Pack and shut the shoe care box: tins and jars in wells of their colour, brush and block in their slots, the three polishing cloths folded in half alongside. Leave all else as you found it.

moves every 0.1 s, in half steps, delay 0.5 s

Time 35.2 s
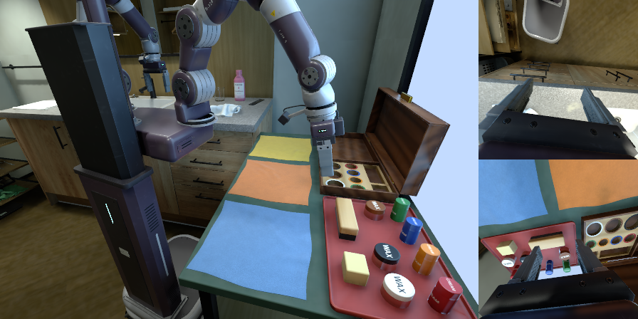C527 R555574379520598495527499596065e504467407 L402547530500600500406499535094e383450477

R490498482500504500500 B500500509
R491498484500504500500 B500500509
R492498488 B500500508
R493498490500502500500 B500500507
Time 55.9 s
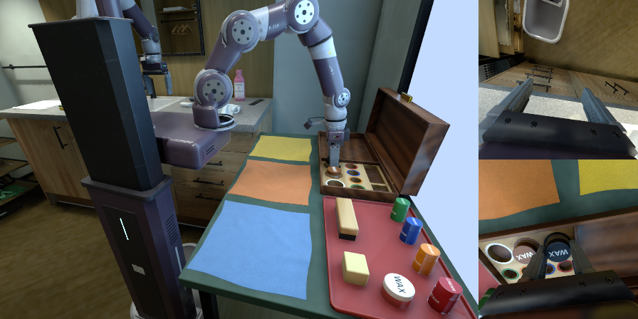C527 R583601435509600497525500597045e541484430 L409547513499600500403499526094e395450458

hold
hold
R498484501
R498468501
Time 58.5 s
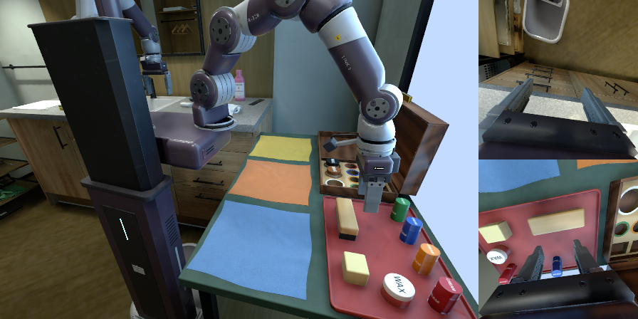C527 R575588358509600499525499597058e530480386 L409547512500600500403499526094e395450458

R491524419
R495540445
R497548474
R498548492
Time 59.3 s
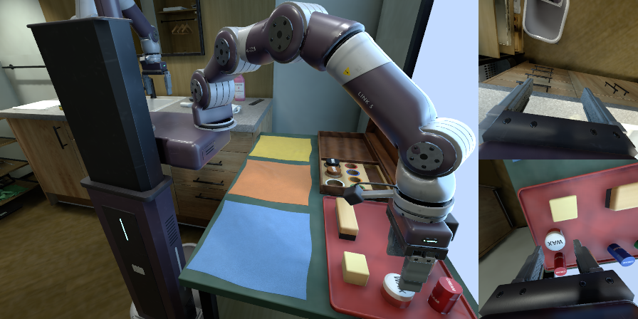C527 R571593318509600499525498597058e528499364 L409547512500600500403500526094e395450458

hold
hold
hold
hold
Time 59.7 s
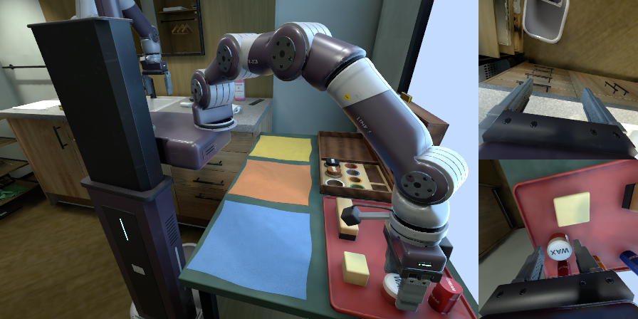C527 R570602317509600499525499597058e529505362 L409547512499600500403499526094e395450458

R501498504
hold
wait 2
R499498502500500500495
hold
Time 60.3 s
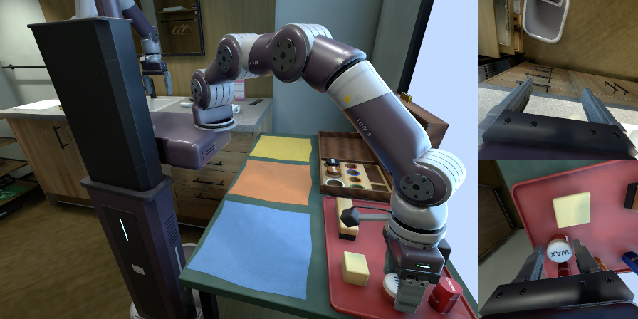C527 R570602317508600498526500596058e529505362 L409547512499600500403499526094e395450458

R499498502499500498495
hold
R499496502500500500495
hold
R498498501500500500495
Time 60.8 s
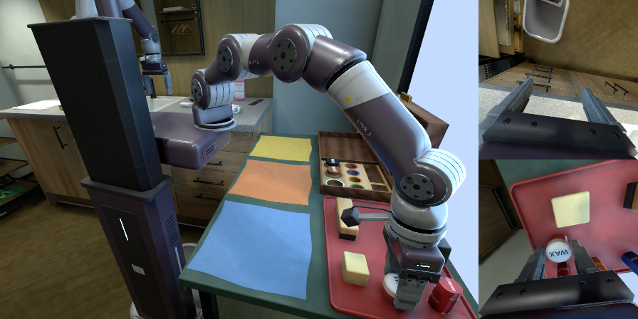C527 R571603317508600498526500596053e530505362 L409547512499600500403499526094e395450458

hold
hold
hold
R499484502
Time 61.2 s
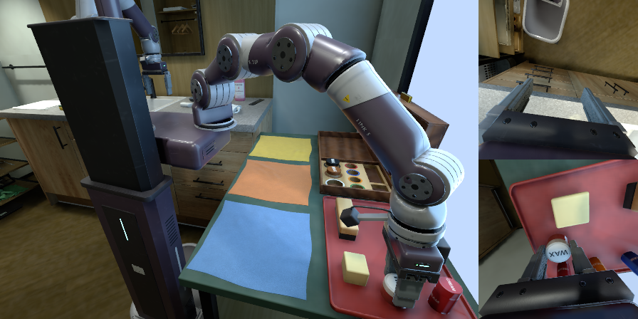C527 R571602317509600498526500596045e529505362 L409547512499600500403499526094e395450458

R499470504
R499454504
R499446511
R501452539
R502464570
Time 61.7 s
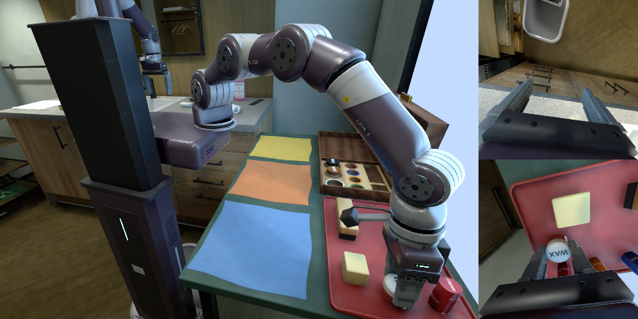C527 R571603317509600498526500596045e529505362 L409547512499600500403499526094e395450458

R504480593
R503492603
R503498610
R504500607
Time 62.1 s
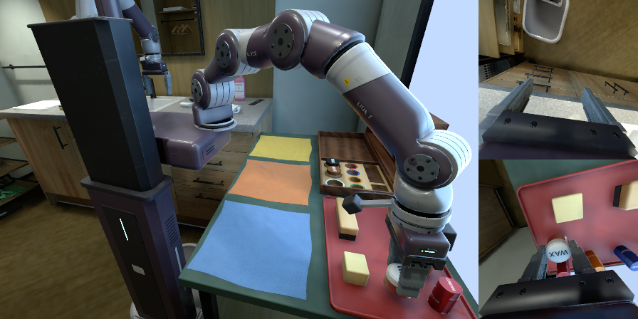C527 R571594318509600498526500596045e528499364 L409547512499600500403499526094e395450458

R504500607
R502498608
R503498610
R504498607
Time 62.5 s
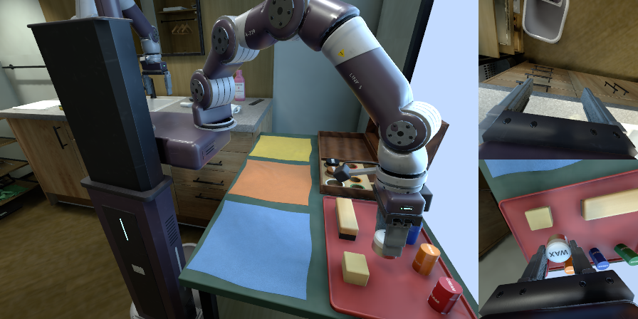C527 R571590335509600497526500596045e528487374 L409547512499600500403499526094e395450458

R504500607
R504500607
R502500608
R502498608
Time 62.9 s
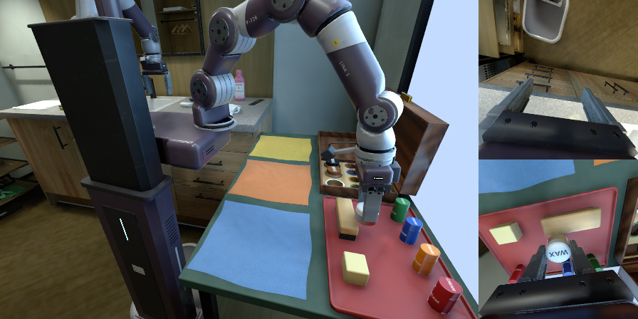C527 R572590357509600497526500596045e530480386 L409547512499600500403499526094e395450458

R502500606
R503506597
R502522566
R500534529
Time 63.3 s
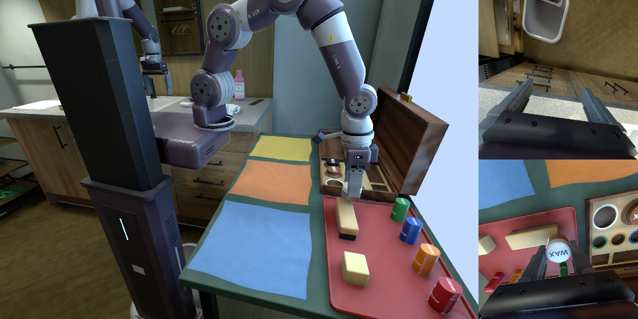C527 R573590380508600497526501596045e531476398 L409547512499600500403499526094e395450458

R498532509
R499522502
R498508501
hold
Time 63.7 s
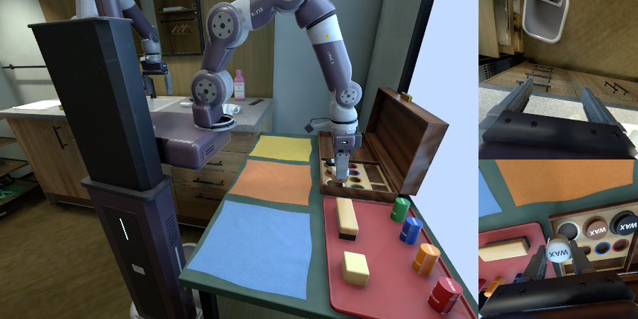C527 R574591401508600497526501596045e532475410 L409547512499600500403499526094e395450458

R498498501
hold
hold
hold
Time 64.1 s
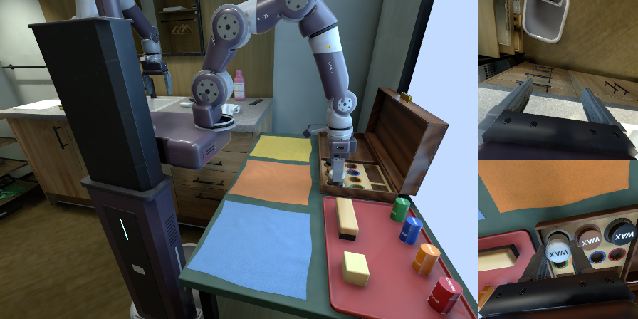C527 R574597405508600498526500596045e536479411 L409547512499600500403499526094e395450458

hold
R498498499
hold
hold
hold
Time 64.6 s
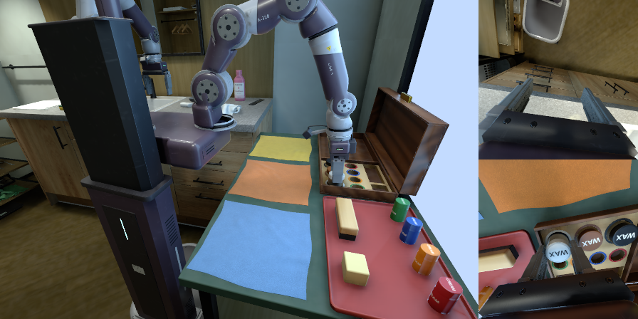C527 R574598405508600498526500596045e536479411 L409547512499600500403499526094e395450458

R499498502
R497500505
R497502503
R498504501
R498504501
R498504501
R498504501
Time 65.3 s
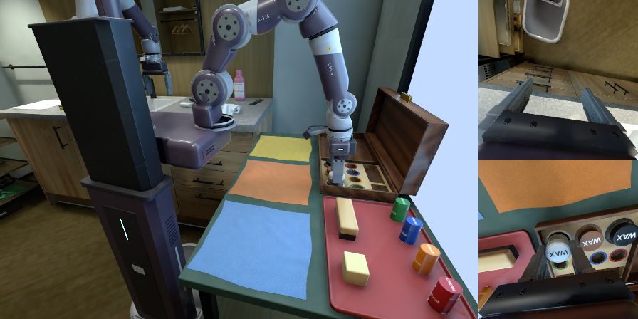C527 R574598405508600498526500596045e536479411 L409547512499600500403499526094e395450458

R498504501
hold
hold
R498500501500500500510
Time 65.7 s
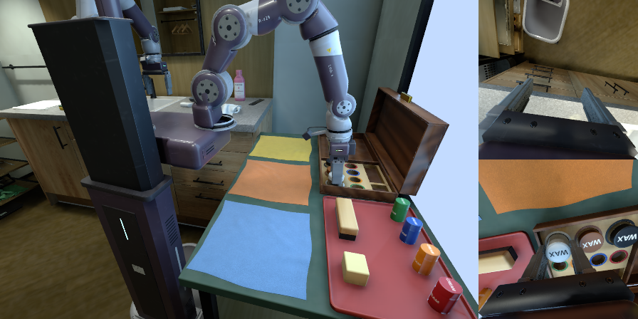C527 R574599405508600498526500596045e537480411 L409547512499600500403499526094e395450458

R498500501500500500506
hold
hold
hold
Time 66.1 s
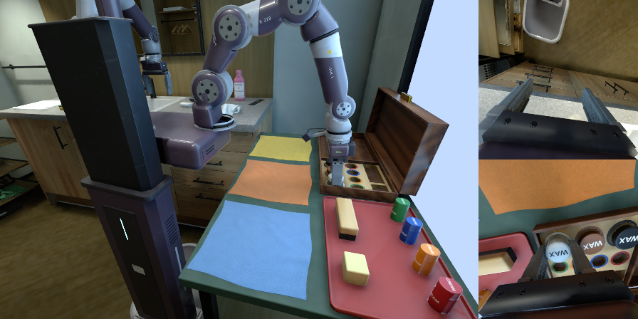C527 R574600405508600497526500596045e537481411 L409547512499600500403499526094e395450458

hold
R498486501
R498470501
R499452498
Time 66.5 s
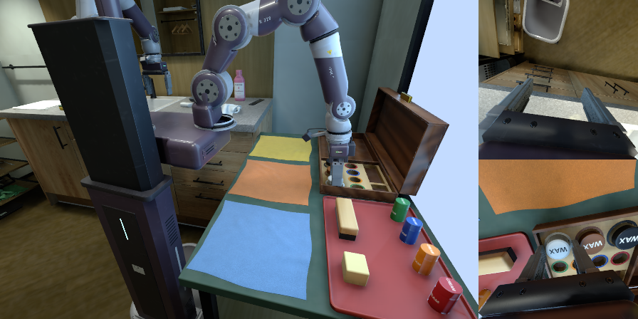C527 R574600405508600497526501597051e537481411 L409547512499600500403499526094e395450458

R500442492
R502448464499500498500
R506462434499500496500
R511480409499500496500
R514492398498500494500
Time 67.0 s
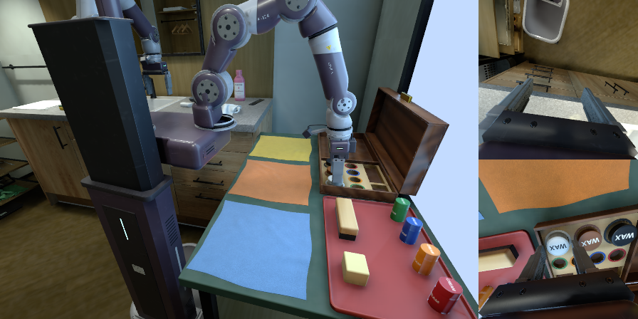C527 R574596405508600497526500596051e536479412 L409547512499600500403499526094e395450458

R515498394496500495500
R513498394496500495500
R513498394496500495500
R512498392496500495500
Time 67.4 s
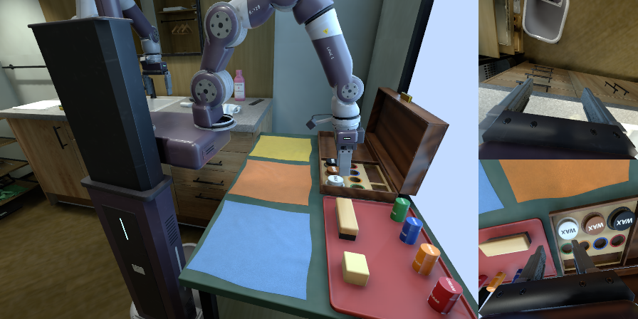C527 R575586396511599497526500597051e530473408 L409547513499600500403499526094e395450458

R514498392496500493500
R513500394496500493500
R513498394496500493500
R513498394
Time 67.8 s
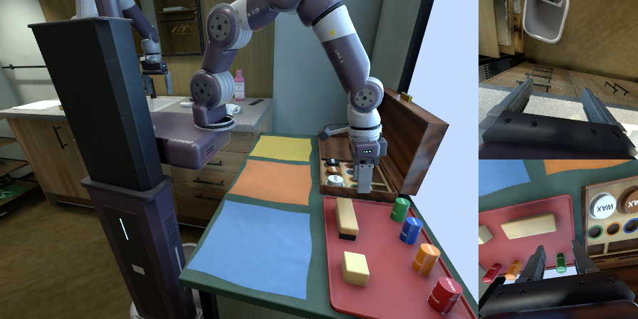C527 R579586374514599497526499597051e530475397 L409547512499600500403499526094e395450458

R513498394498502494500
R514500396498502492500
R514500396496500493500
R514502398496500493500
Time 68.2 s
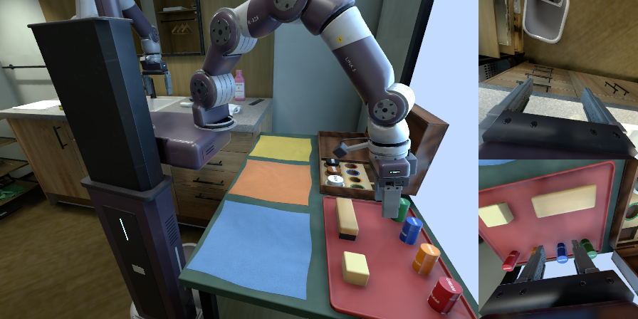C527 R582586351518598496525499597051e530481385 L409547512500600500403500526094e395450458

R511516416496500495500
R508534441497500497500
R504544470
R502546491
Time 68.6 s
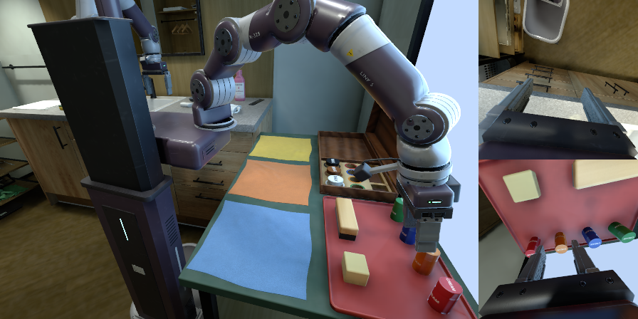C527 R585586329522597495526499597051e531490373 L409547512500600500403500526094e395450458

R500538500
R499526502
R498512501
hold
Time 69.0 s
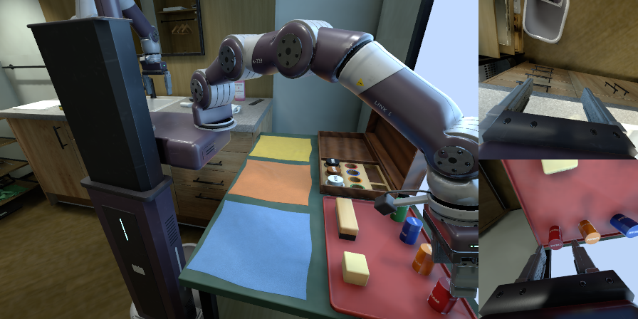C527 R587591313524597495525499597051e531504363 L409547512500600500403500526094e395450458

hold
hold
hold
hold
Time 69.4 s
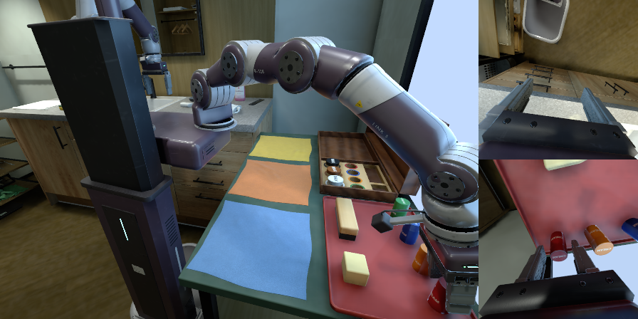C527 R587599312525597494526499597051e532510362 L409547512499600500403499526094e395450458

R499498504
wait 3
R499496502499500498495
hold
R499498502500500500500
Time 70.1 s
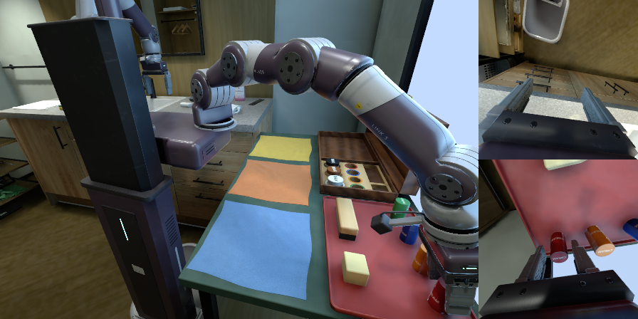C527 R587599312525597494526500597051e532510362 L409547512499600500403499526094e395450458

R499498502500500500495
hold
R499498502500500500495
hold
R499498502500500500495
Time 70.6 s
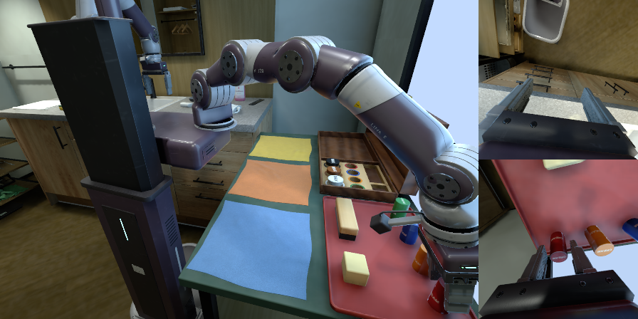C527 R587599313526596493526500597046e532510362 L409547512499600500403499526094e395450458

hold
R499498502500500500495
hold
R499498502500500500495
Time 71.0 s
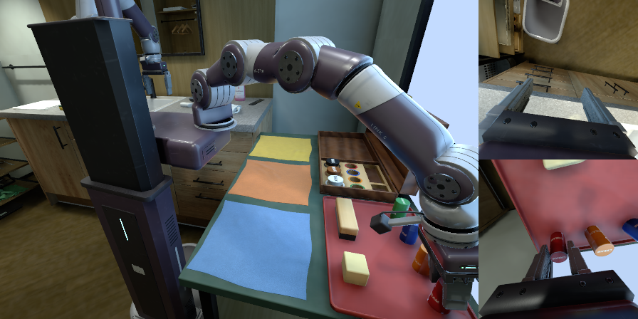C527 R587599313525596494526500597036e532510362 L409547512499600500403499526094e395450458

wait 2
R499488502
R493478504
R474464512
R454454522
R440452536
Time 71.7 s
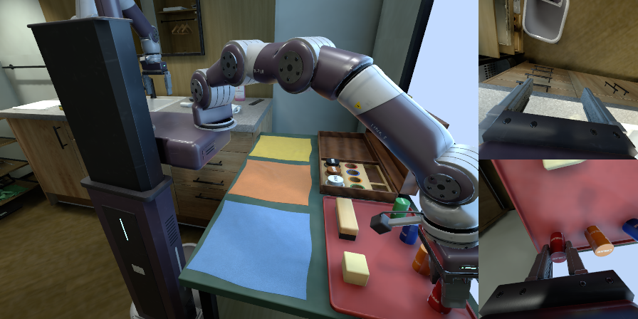C527 R587599313525597494526500597030e532510362 L409547512499600500403499526094e395450458

R440456553
R463470575
R492484594
R514494604
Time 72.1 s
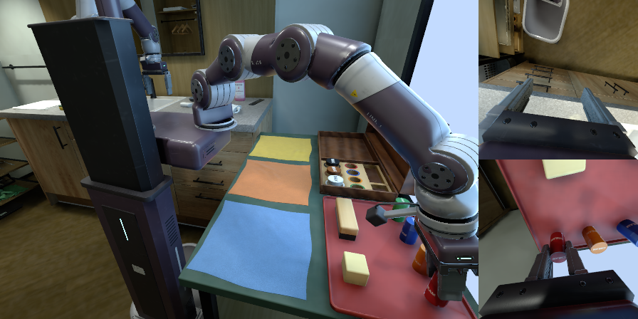C527 R584594314526596493526500597030e531505363 L409547512499600500403499526094e395450458

R521496608
R523498608
R522498606
R523498608
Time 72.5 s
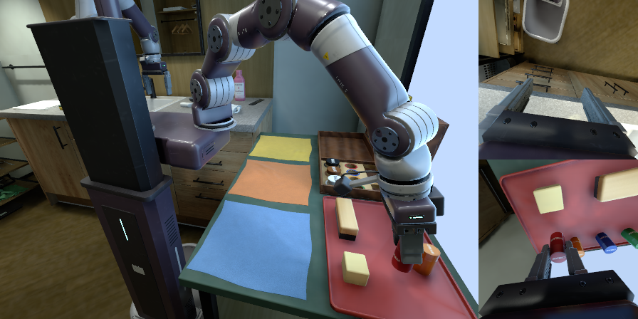C527 R575587326526596493526500597030e524488369 L409547512499600500403499526094e395450458

R525498609
R525498607
R525498607
R524498605e522486554 Le500502500
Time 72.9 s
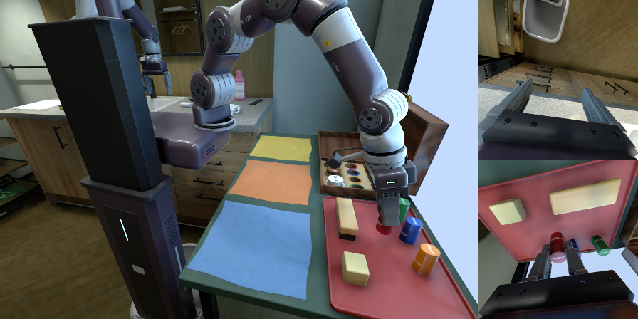C527 R579587348525597493526500597030e527481381 L409547512499600500403499526094e395450458

R524498605
R525498607
R525498609
R524498610
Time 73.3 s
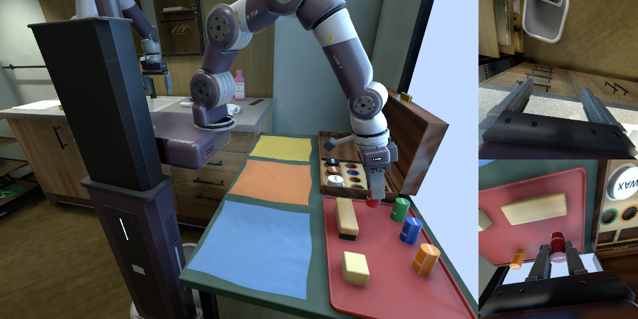C527 R584587371525597493526500597030e530477393 L409547512499600500403499526094e395450458

R523498608
R524498605
R525498607
R522498606
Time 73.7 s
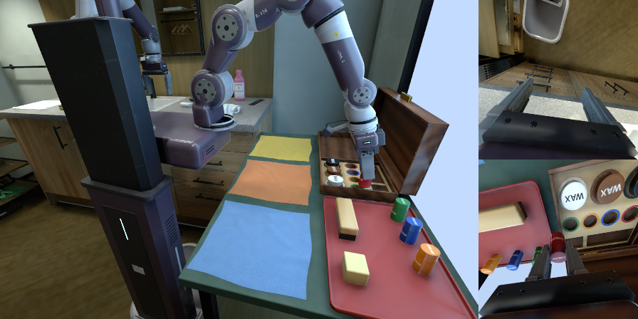C527 R589587393525597493526501597030e534475405 L409547512499600500403499526094e395450458

R521502600
R514518571
R507532538
R502530514
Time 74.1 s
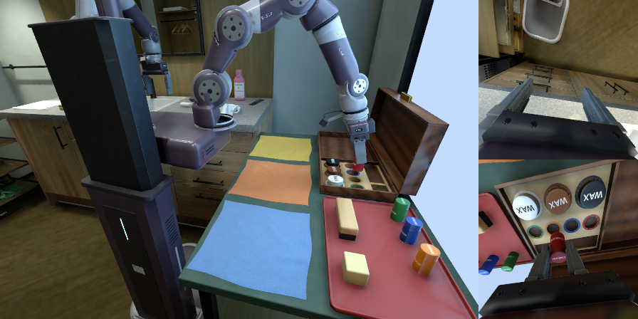C527 R595587415525597493526501597030e537476418 L409547512499600500403499526094e395450458

R501520504
R498510501
hold
hold
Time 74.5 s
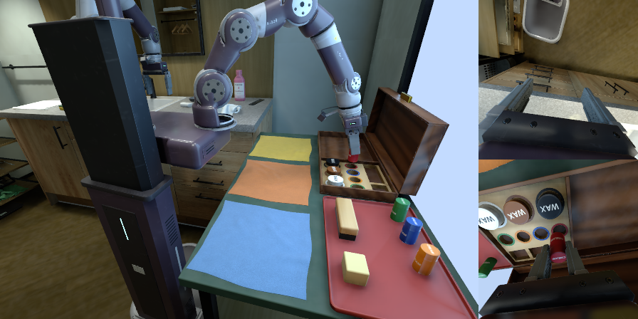C527 R599590433525597493526501597030e539480429 L409547513499600500403499526094e395450458

hold
hold
hold
R497496497
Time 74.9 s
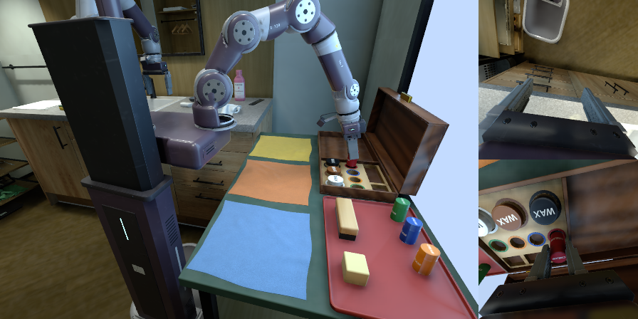C527 R599594434525597493526500597030e542484430 L409547512499600500403499526094e395450458

hold
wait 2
R500500500
hold
R499502498
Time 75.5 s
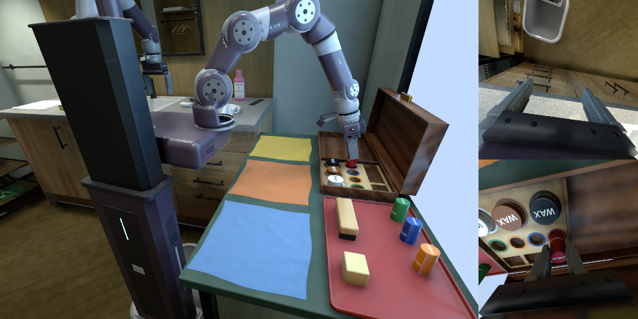C527 R599594433525597493526500597030e541484430 L409547513499600500403499526094e395450458

R498504499
R498506499
R498506501
R498508501
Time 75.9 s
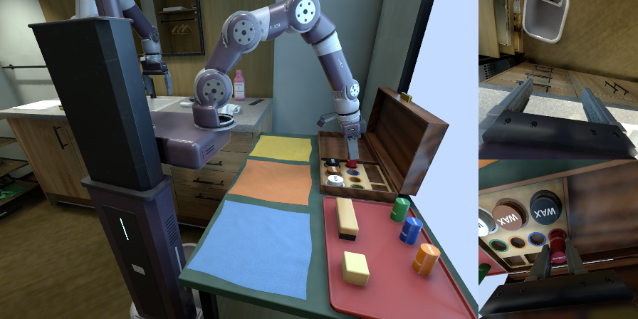C527 R599594433525597493526500597030e542484430 L409547513499600500403499526094e395450458

R498508501
R498506499
R498504499
R498502499
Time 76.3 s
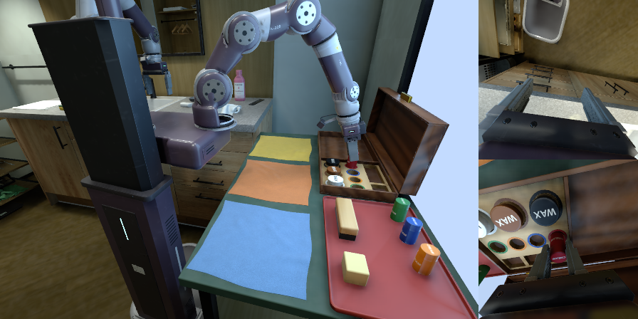C527 R599596433525597493526500597030e542485430 L409547512499600500403499526094e395450458

hold
hold
hold
R498498501500500500510
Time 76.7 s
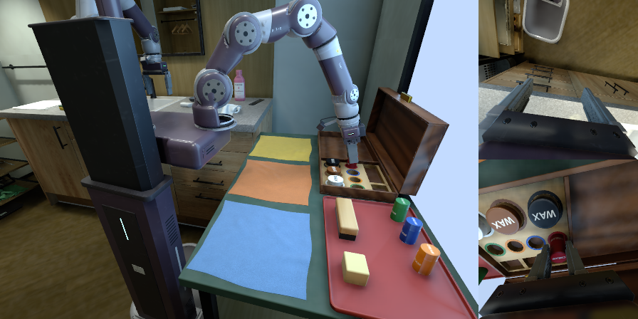C527 R599598433525597493525500597030e543486430 L409547513499600500403499526094e395450458

R498498501500500500509
hold
hold
hold
hold
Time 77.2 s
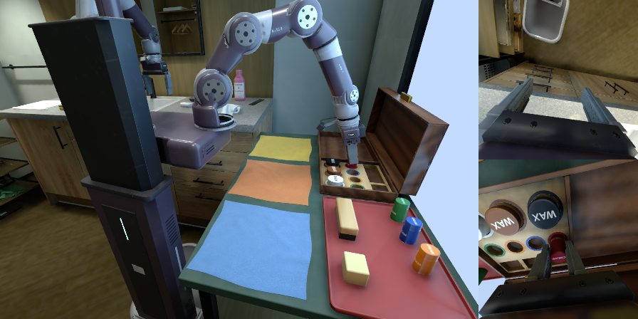C527 R599598433525597493526500597030e543487430 L409547513499600500403499526094e395450458

R498484499
R498468499
R496450495
R496442487
R497452455
R496472422501502502503
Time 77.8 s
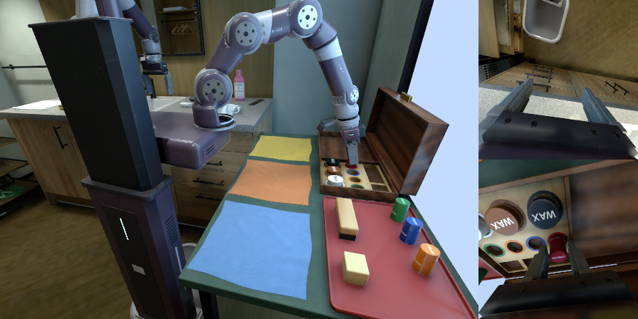C527 R599598433525597493526500597039e543487430 L409547513499600500403499526094e395450458

R497488403501502504500
R497494395501500504500
R494498393
R494498393499500502503
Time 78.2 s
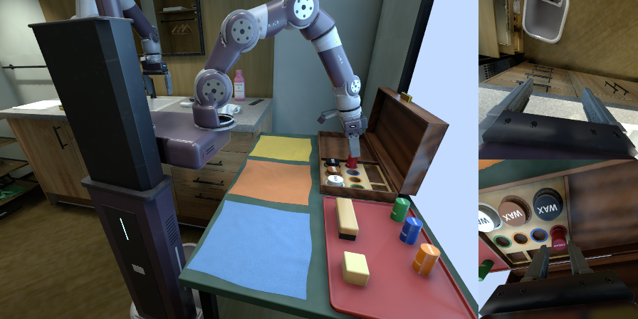C527 R599589432525597493525500597039e540481429 L409547513499600500403499526094e395450458

R495498395499500504500
R495500395
R497498395501502502500
R495498395499502502503
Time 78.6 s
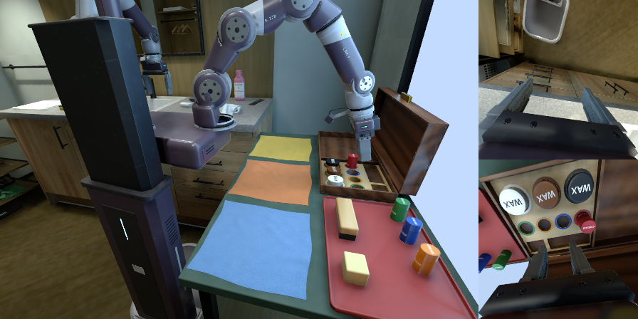C527 R599586413523597494526499597042e539478418 L409547512499600500403499526094e395450458

R495498395499500502500
R497500395499500502500
R495500395499500504500
R496502399
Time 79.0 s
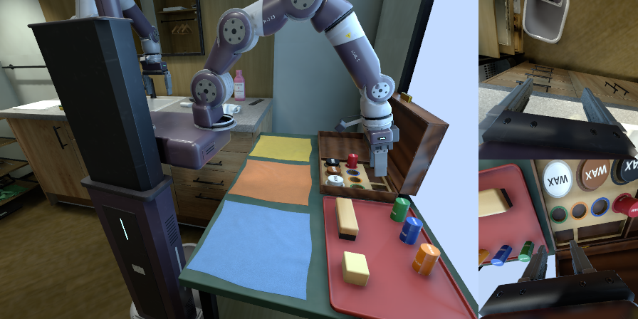C527 R598586391521598495525499597045e539479405 L409547512500600500403499526094e395450458

R496518420
R497534440498502501503
R499544469
R499544490
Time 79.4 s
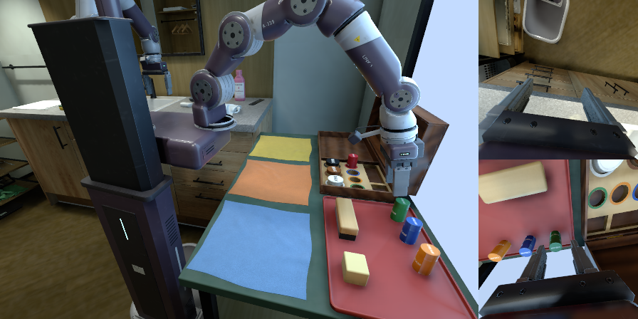C527 R597586369519598496526499597048e539483393 L409547512500600500403500526094e395450458

R498536501
R499524502
R499512502500500500500
R499504502
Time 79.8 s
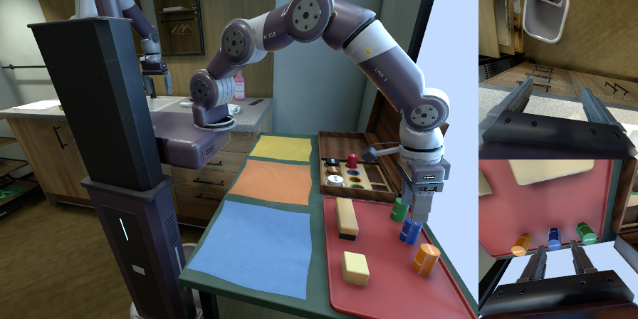C527 R597590351517598496526499597049e540491383 L409547512500600500403500526094e395450458

hold
hold
hold
hold
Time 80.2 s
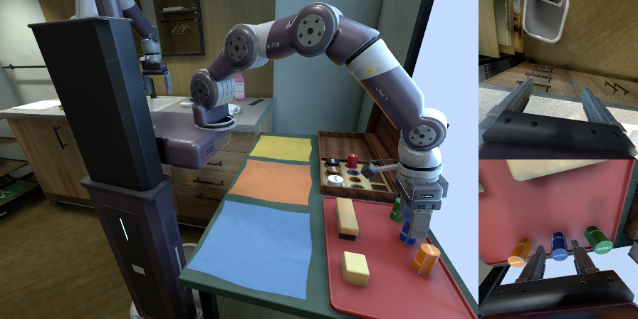C527 R597598350517598496526500597051e542496381 L409547512499600500403499526094e395450458

R499498502
hold
R499498502
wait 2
R499498502500500500495
hold
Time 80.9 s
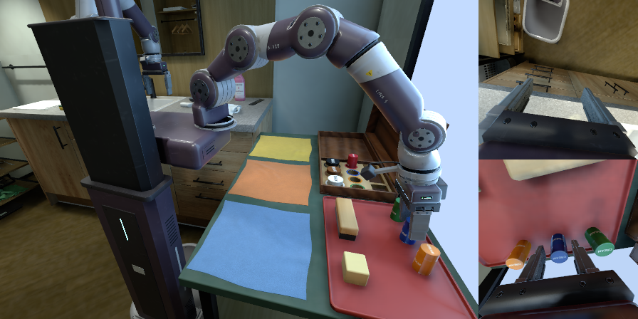C527 R597599350517598496526499597051e542497381 L409547512499600500403499526094e395450458

hold
R498498501500500500495
hold
R498498501500500500495
hold
R500496500499500498495
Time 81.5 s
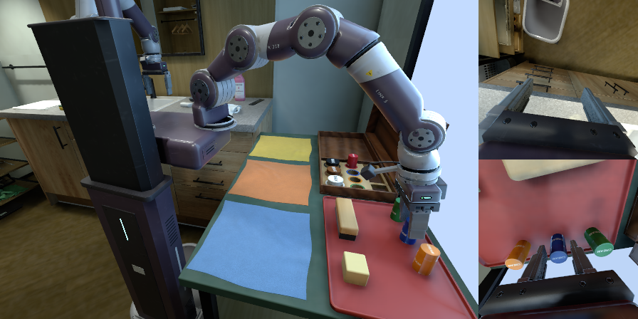C527 R597599350517598496526499597046e542497381 L409547512499600500403499526094e395450458

hold
R499498502500500500495
hold
R499498502500500500495
